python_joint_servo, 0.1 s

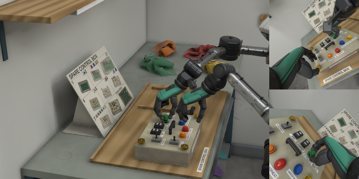R joints 110 -5 -92 73 63 -71 63, 554 198 102, 2 0 -100, 94 34 2, 17, tips 15 31 125, 23 64 126, 6 63 126, -10 42 56, -22 42 51. L joints 148 102 -107 132 83 -85 30, 419 358 185, 0 0 -100, -100 0 0, 30, tips 15 -24 124, 24 -69 126, 6 -69 125, -10 -40 66, -21 -39 59. Torso joints 170. Base. Camera 162 1782 898, 29 -88 -38, -95 -31 -2
right.servo_j([1.911, -0.088, -1.600, 1.274, 1.106, -1.241, 1.108])
right.gripper.move(0.017)
right.move_thumb(0.015, 0.031, 0.125)
right.move_index(0.023, 0.064, 0.126)
right.move_middle(0.006, 0.063, 0.126)
right.move_ring(-0.010, 0.042, 0.056)
right.move_little(-0.022, 0.042, 0.051)
left.servo_j([2.589, 1.779, -1.874, 2.296, 1.448, -1.475, 0.524])
left.gripper.move(0.030)
left.move_thumb(0.015, -0.024, 0.124)
left.move_index(0.024, -0.069, 0.126)
left.move_middle(0.006, -0.069, 0.125)
left.move_ring(-0.010, -0.040, 0.066)
left.move_little(-0.021, -0.039, 0.059)
torso.move(0.170)
base.move(0.000, 0.000, 0.000)

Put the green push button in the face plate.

right.servo_j([1.904, -0.086, -1.606, 1.280, 1.097, -1.238, 1.116])
right.gripper.move(0.002)
right.move_thumb(0.015, 0.040, 0.123)
right.move_index(0.023, 0.060, 0.125)
right.move_middle(0.006, 0.057, 0.124)
right.move_ring(-0.010, 0.043, 0.056)
right.move_little(-0.021, 0.041, 0.052)
left.move_thumb(0.015, -0.025, 0.125)
left.move_index(0.024, -0.070, 0.126)
left.move_middle(0.006, -0.069, 0.126)
left.move_ring(-0.011, -0.040, 0.066)
